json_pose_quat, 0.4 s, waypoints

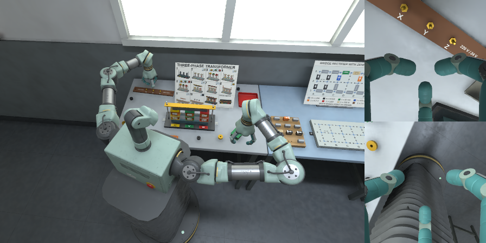R 333 -358 250, 0 0 -100, -94 -33 0, 60, tips 0 -38 147, 33 19 147, -33 19 147. L 605 353 108, 0 0 -100, 98 -22 -1, 26, tips 0 21 133, 18 -11 133, -18 -11 133. Base. Camera -287 -358 1175, 52 28 -81, 43 -90 -3
{"right": {"position": [0.333, -0.358, 0.250], "rotation": [0.000, -0.815, 0.580, -0.001], "gripper": 0.060, "thumb": [0.000, -0.038, 0.147], "index": [0.033, 0.019, 0.147], "middle": [-0.033, 0.019, 0.147]}, "left": {"position": [0.605, 0.353, 0.108], "rotation": [0.002, -0.781, -0.625, 0.001], "gripper": 0.026, "thumb": [0.000, 0.021, 0.133], "index": [0.018, -0.011, 0.133], "middle": [-0.018, -0.011, 0.133]}, "base": [0.000, 0.000, 0.000]}

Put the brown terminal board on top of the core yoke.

{"right": {"position": [0.332, -0.358, 0.250], "thumb": [0.000, -0.039, 0.146], "index": [0.034, 0.019, 0.147], "middle": [-0.032, 0.019, 0.147]}, "left": {"position": [0.635, 0.373, 0.091], "rotation": [-0.001, -0.793, -0.609, -0.002]}}
